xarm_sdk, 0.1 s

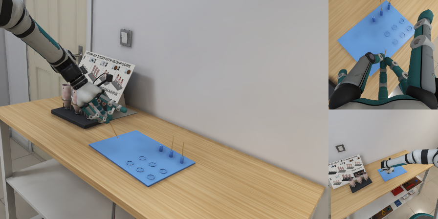R 667 -116 967, 19 -61 -77, -78 39 -49, 0, tips 0 -7 146, 103 -33 138, 6 8 145, -5 6 145, -107 -35 134. Base. Camera -207 -564 1372, 91 25 -34, 30 -95 11
arm.set_servo_cartesian([666.8, -116.0, 966.8, -147.4, -23.7, -130.8])
arm.set_gripper_position(2)
arm.move_thumb(0.0, -7.4, 146.3)
arm.move_index(103.1, -33.2, 137.6)
arm.move_middle(5.7, 7.5, 145.3)
arm.move_ring(-4.7, 5.9, 145.0)
arm.move_little(-107.5, -35.2, 133.5)
base.move(0.0, 0.0, 0.0)

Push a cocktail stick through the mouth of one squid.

arm.set_servo_cartesian([684.4, -71.0, 965.6, -141.5, -27.8, -127.6])
arm.set_gripper_position(0)
arm.move_thumb(0.0, -5.5, 144.3)
arm.move_index(107.9, -34.7, 133.0)
arm.move_middle(4.2, 5.8, 144.4)
arm.move_ring(-3.3, 4.2, 143.8)
arm.move_little(-108.1, -35.1, 133.4)
base.move(0.2, 0.1, 0.0)
